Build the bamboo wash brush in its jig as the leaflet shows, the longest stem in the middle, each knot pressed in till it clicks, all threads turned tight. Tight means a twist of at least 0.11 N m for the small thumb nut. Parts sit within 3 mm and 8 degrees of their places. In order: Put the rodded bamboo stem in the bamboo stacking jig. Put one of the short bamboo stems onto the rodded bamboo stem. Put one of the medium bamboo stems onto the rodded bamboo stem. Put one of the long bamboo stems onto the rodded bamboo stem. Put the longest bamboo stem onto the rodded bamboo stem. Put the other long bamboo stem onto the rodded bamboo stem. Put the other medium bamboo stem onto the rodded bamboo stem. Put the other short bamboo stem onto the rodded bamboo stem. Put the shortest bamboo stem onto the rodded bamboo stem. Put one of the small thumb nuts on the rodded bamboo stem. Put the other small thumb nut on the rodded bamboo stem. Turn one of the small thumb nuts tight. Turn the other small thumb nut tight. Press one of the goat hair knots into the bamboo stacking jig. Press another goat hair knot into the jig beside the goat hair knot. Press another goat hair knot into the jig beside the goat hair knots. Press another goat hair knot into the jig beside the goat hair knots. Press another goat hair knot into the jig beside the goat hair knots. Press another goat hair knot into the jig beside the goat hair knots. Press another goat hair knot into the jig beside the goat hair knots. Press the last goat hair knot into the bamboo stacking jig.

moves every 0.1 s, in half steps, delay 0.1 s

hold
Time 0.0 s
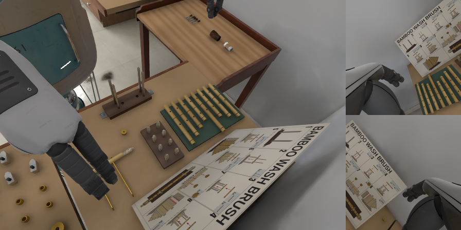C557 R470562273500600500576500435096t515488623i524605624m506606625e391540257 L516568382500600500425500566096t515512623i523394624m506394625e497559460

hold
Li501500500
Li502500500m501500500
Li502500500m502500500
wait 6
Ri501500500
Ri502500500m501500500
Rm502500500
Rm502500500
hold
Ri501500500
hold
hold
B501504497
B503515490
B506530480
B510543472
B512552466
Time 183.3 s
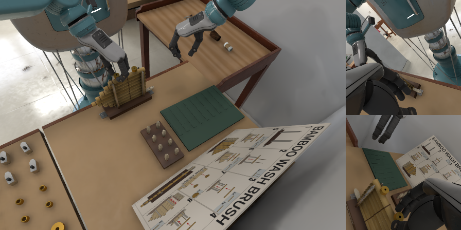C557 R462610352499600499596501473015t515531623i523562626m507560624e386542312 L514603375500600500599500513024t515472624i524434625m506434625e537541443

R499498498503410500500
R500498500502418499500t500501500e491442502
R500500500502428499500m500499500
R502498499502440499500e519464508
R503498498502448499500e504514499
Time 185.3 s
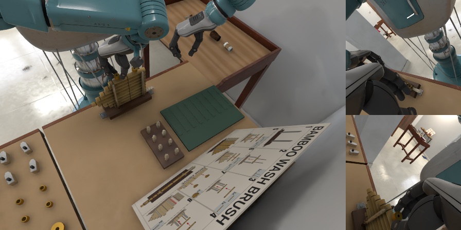C557 R463609352499600500406499533012t515533624i524560626m506558624e422548333 L514603375500600500599500512024t515472624i524434625m506434625e537540443

R499502496499592498500t501506498i499496498e458506461
R499500496499612498500t502505499i499496499m500499500
R499500498498614501500t502506499i499495499m500498500
R499500498500614500500t502507499
R499500498500614500500m499497499
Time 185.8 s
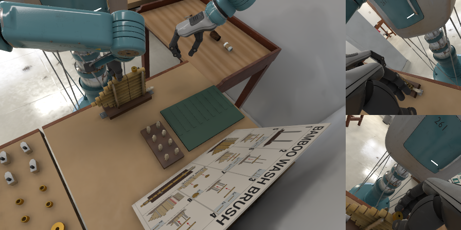C557 R463610352500600499472501596010t514533624i524560625m507558624e405551321 L514603375500600500599500513024t515472624i524434625m506434625e537540443

R498500497500614500500t503508498i499494499m499497499e398500454
R497500500502614499500t503508498m500496499
R497500500500606497500i499493498e414478472
R497502500499598498500
R498502501500590500500
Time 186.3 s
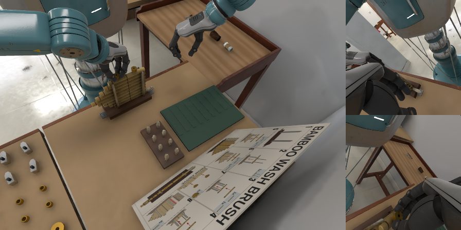C557 R463610351499600499565502576010t514534624i524559626m507557624e383547312 L514603375500600500599500513024t515472624i524434625m506434625e537540443

R497500502502582499500
R497500502500576497500e474490495
R498502504500578497500
R498502504500582500500
R498500504500586500500
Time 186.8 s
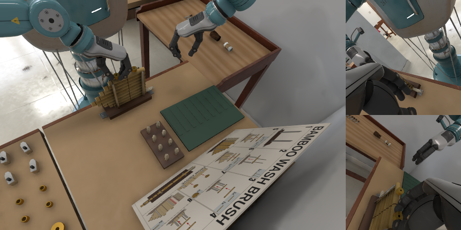C557 R462610351499600500599501512010t514534624i524559626m507557624e378547311 L514603375500600500599500512024t515472624i524434625m506434625e537540443

R501500504499596498500
R501500504498608497500
R502500506498614497500t504509497e587544530
R504500505499614498500
R504500505499612498500e605514546
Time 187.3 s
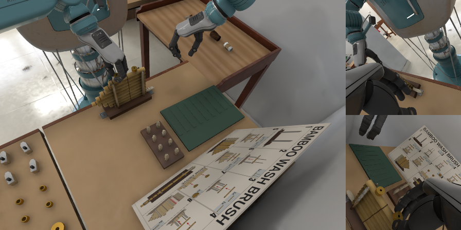C557 R462610352499600500566501425010t514533624i524559625m507557624e395559318 L514603375500600500599500513024t515472624i524434625m506434625e537540443

R502500503499606498500e598480544
R502500503497568500500e564474529
hold
hold
hold
